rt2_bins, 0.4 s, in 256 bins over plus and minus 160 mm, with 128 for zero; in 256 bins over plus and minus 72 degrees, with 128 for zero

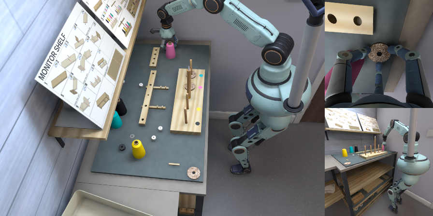R 531 -326 892, 1 -1 -100, -50 -87 0, 46, tips 0 -30 147, 27 16 147, -28 16 147. Base. Camera 400 1064 2053, 9 -61 -79, -100 -6 -8

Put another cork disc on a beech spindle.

0 128 128 142 128 128 128 209 128 133 126 121 124 125 135 124 125 128 128 128
